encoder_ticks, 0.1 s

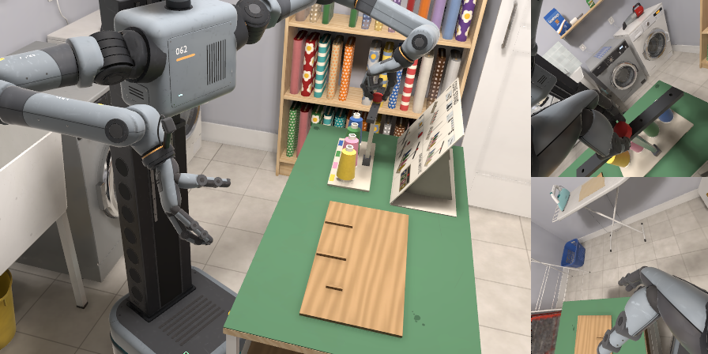R joints -44 85 38 133 -111 49 -40, 457 -287 292, 63 62 -46, 25 -73 -64, 96, tips 17 -13 122, 29 106 123, 6 107 125, -18 107 121. L joints 56 103 -76 82 -68 108 7, 364 511 256, 2 1 -100, 96 28 2, 23, tips 17 -26 123, 25 -66 125, 6 -65 124, -13 -41 57. Torso joints 727. Base. Camera 1055 -880 916, -53 66 -54, 76 65 4
1542,3011,2484,3559,783,2605,1598,96,17,-13,122,29,106,123,6,107,125,-18,107,121,2690,3216,1185,2981,1275,3276,2128,23,17,-26,123,25,-66,125,6,-65,124,-13,-41,57,727,0,0,2048

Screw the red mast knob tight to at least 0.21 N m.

1541,3010,2485,3559,784,2606,1596,96,17,-13,122,29,106,124,6,107,125,-18,107,121,2777,3229,1131,3078,1120,3279,1931,8,19,-43,118,24,-57,122,6,-58,122,-13,-41,57,727,0,0,2048
